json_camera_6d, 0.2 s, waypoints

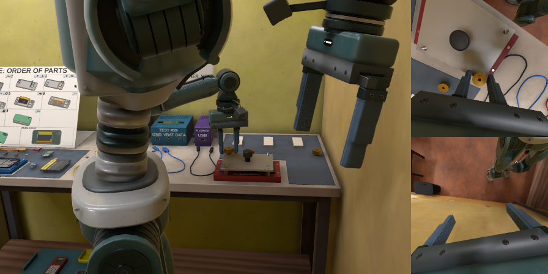R 140 0 482, -14 94 31, -21 -33 92, 110. L 70 36 1244, 3 95 32, -99 7 -12, 33. Base. Camera 500, -3 -94 -33
{"right": {"position": [0.140, 0.000, 0.482], "rotation": [-0.967, -0.067, -0.246, -0.210, -0.334, 0.919], "gripper": 0.110}, "left": {"position": [0.070, 0.036, 1.244], "rotation": [0.137, 0.313, -0.940, -0.990, 0.074, -0.120], "gripper": 0.033}, "base": [0.000, 0.000, 0.000]}

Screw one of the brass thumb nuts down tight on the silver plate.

{"right": {"position": [0.140, 0.000, 0.482], "rotation": [-0.967, -0.068, -0.246, -0.210, -0.335, 0.919], "gripper": 0.110}, "left": {"position": [0.071, 0.036, 1.244], "rotation": [0.596, 0.244, -0.765, -0.802, 0.214, -0.557], "gripper": 0.033}, "base": [0.000, 0.000, 0.000]}
